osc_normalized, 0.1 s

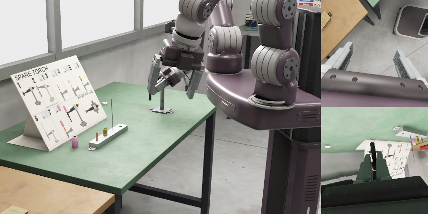R 237 -546 911, 82 2 -58, -2 100 0, 14. L 370 248 1137, 17 -23 -96, -98 -3 -17, 94. Base. Camera 662 1321 1445, -23 -93 -30, -97 23 3

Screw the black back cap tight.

[0.000, 0.000, 0.000, 0.000, 0.000, 0.000, 0.77, 0.000, 0.000, 0.000, 0.000, 0.000, 0.000, -1.00, 0.000, 0.000, 0.000]
